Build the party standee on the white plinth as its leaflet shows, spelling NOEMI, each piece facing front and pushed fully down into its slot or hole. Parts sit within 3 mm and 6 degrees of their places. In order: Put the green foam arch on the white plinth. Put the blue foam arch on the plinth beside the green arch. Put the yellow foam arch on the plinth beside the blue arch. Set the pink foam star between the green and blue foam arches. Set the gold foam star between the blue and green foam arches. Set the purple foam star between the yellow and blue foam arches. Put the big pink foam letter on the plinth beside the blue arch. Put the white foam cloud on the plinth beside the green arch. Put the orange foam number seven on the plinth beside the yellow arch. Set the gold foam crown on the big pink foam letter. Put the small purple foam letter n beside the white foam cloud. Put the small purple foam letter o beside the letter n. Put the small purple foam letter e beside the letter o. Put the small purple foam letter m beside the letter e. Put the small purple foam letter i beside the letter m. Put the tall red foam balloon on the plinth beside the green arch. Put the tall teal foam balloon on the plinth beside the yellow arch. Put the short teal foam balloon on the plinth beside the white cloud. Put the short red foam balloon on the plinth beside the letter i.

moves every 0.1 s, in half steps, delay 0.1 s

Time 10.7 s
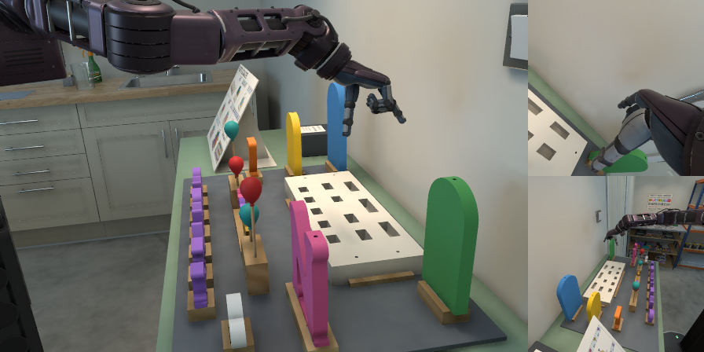C521 R547551438516597482598486514061t513489603i513589604m505537563r491534556l482533550e461508404

hold
hold
R496498502
hold
hold
R498498502
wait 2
R506492495t500510501i500490501
R517488486t500512501i500489501
R537498464494502499500t500514501i500486501
R551512443488502497500t500512500i500487500
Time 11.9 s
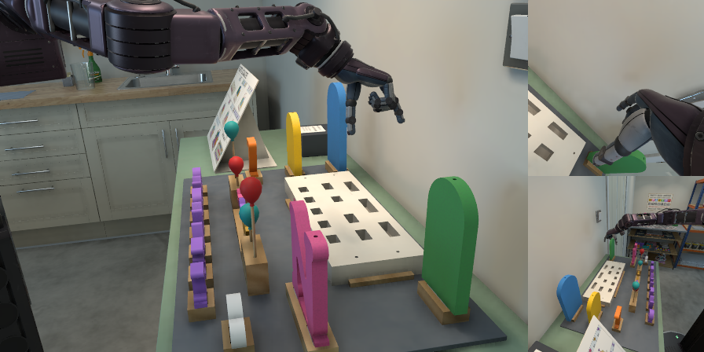C521 R548550437516597481598486514048t513497605i513580605m505537563r491534556l482533550e462508404

R550516421478504496500t500512500i500487500
R543510403471504495500t500504500i500497500
R533500392467504493500t501515499i501488499m500500498r500500498l500500498
R529496387467504493500t500503500i500497500m500499500r501500500l501500500
R525494393474504497500t499502500i499498500r500500501
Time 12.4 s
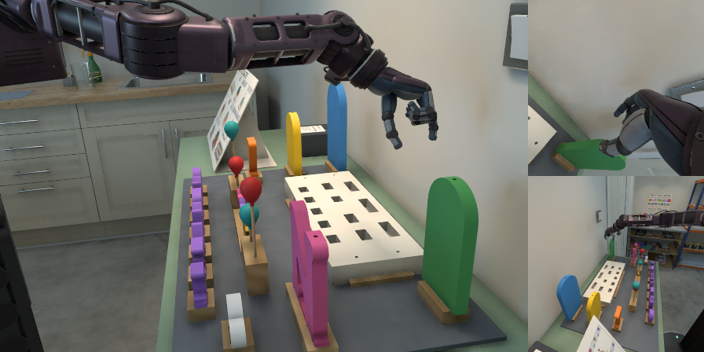C521 R560552417518592465598486514027t513512605i513566605m505537562r491534555l482533550e464510409

R525498405482504498500t499498500m500500501r500500501l500500501
R518510434
R510520459
R502522484498500498500
R497516494
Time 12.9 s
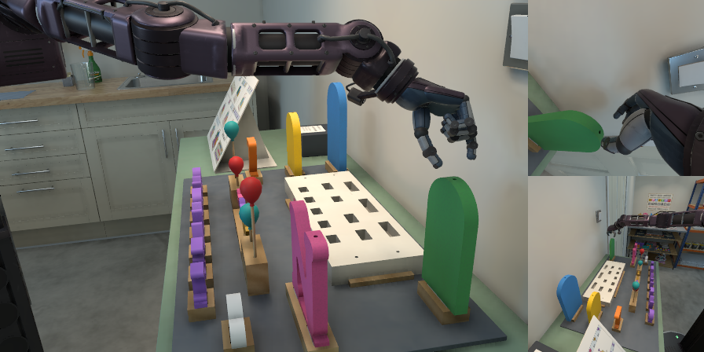C521 R565553398518586453598487514022t512515604i512564605m505537563r492534556l482533550e468511414

R496508500
hold
hold
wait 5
R494498503
hold
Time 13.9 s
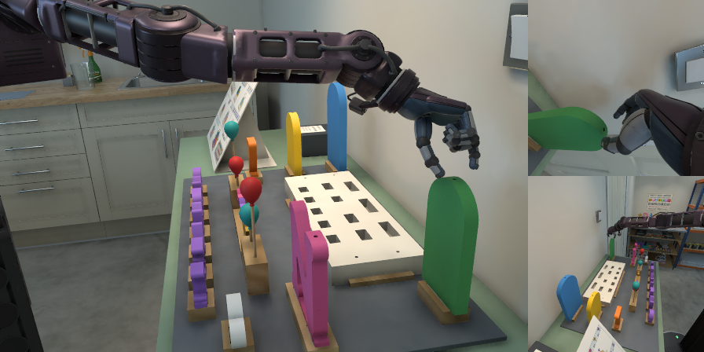C521 R565556396519586452598486514022t512515604i512564605m505537563r492534556l482533550e468512415

hold
hold
R496504500t500505500i500495500
R496512498
R494526499t500505500i500495500
R494534499t500504500i500495500
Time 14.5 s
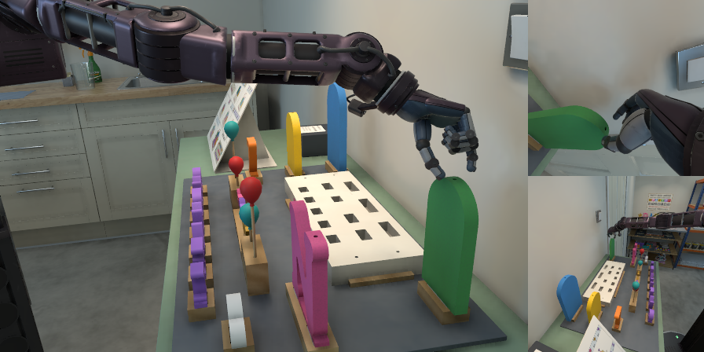C521 R565557396519586452598486514018t512518604i512560605m505537563r492534556l482533550e468512414

R496532500t500504500i500495500
R496522502t500504500i500495500
R496510502t500504500i500494500
Rt500504500i501494500
R496500502t501502499i501497499
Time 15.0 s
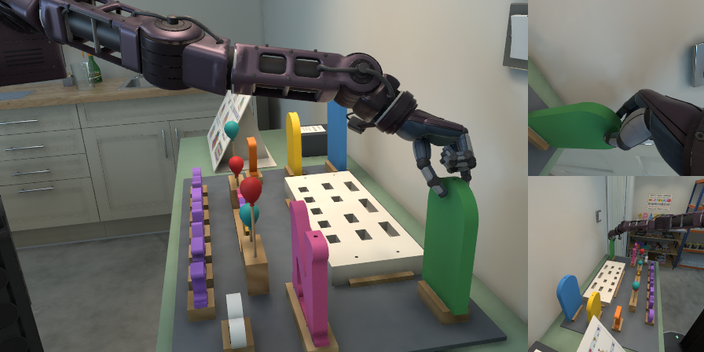C521 R565564395519586452598486514009t512523605i513554606m506537563r492534556l482533550e468515417

Rt501507498i501493497m500500498r500500499l501500499
Rt502511497i502489496m500500497r500500497l501500498
Rt501512497
Ri502489497m500500497l501500498
Rm500500497r500500498l501500498
Rt502511497r500500498
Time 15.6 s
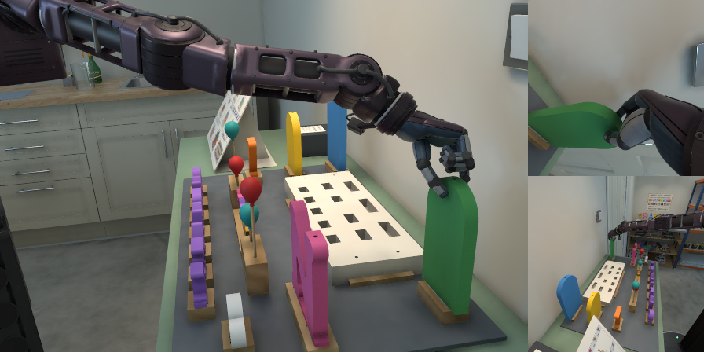C521 R565564395519586452598486514007t512525604i514552605m506537560r492534553l482533548e468515417

Rm500500497r500500498l500500498
hold
R496492502m500500497r500500498l500500498
R496480502
R496460502
R494438503m500501498r500501498l500501499
R493418511
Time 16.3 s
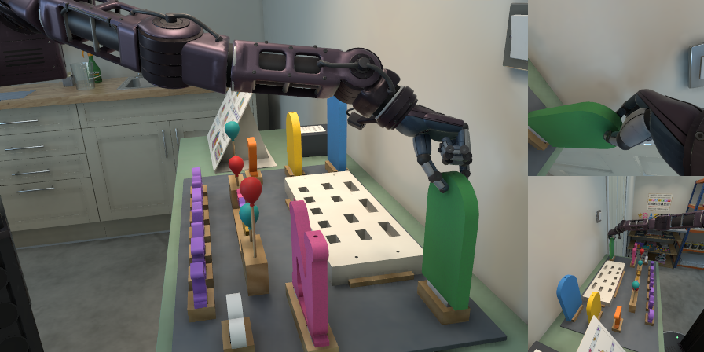C521 R565561396519586452598486514007t513525604i514552605m506537554r492533550l482533545e468514415

R488406525
R485414548
R479438570
R473466591r499501499l500501499e497488490
R470488605
